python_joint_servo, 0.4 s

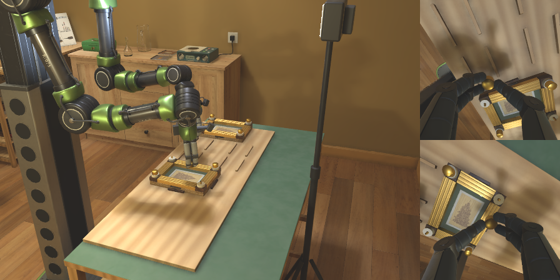R joints -5 11 93 41 -112 81, 510 -112 947, 5 2 -100, 45 -89 1, 13, tips 0 -16 145, 12 14 146, -12 14 147. L joints -14 -9 114 14 -68 158, 449 105 935, 0 1 -100, 82 -57 0, 13, tips 0 14 145, 12 -15 147, -12 -16 147. Torso joints 741. Camera 888 -1212 1572, -25 87 -43, 96 27 -1
right.servo_j([-0.095, 0.195, 1.630, 0.716, -1.961, 1.417])
right.gripper.move(0.013)
right.move_thumb(0.000, -0.016, 0.145)
right.move_index(0.012, 0.014, 0.146)
right.move_middle(-0.012, 0.014, 0.147)
left.servo_j([-0.245, -0.161, 1.996, 0.239, -1.178, 2.765])
left.gripper.move(0.013)
left.move_thumb(0.000, 0.014, 0.145)
left.move_index(0.012, -0.015, 0.147)
left.move_middle(-0.012, -0.016, 0.147)
torso.move(0.741)

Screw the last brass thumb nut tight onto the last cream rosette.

right.servo_j([-0.081, 0.336, 1.341, 0.659, -1.964, 1.241])
right.gripper.move(0.000)
right.move_thumb(0.000, -0.008, 0.142)
right.move_index(0.012, 0.007, 0.144)
right.move_middle(-0.012, 0.007, 0.144)
left.servo_j([-0.518, -0.225, 1.995, 0.153, -1.083, 2.912])
left.gripper.move(0.000)
left.move_thumb(0.000, 0.005, 0.142)
left.move_index(0.012, -0.008, 0.144)
left.move_middle(-0.012, -0.007, 0.144)
